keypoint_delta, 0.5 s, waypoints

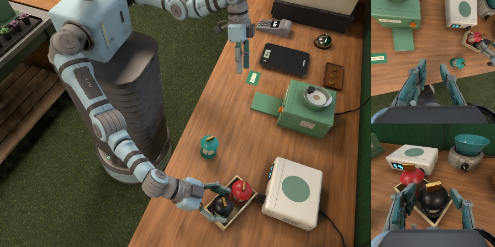R 115 815 242, 86 50 -11, -13 -1 -99, 78. L 191 638 667, 16 91 -38, -43 -28 -86, 32. Camera 1752, 0 83 56, 100 0 0

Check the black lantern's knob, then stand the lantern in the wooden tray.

R491487501500501505499501496 L500500500
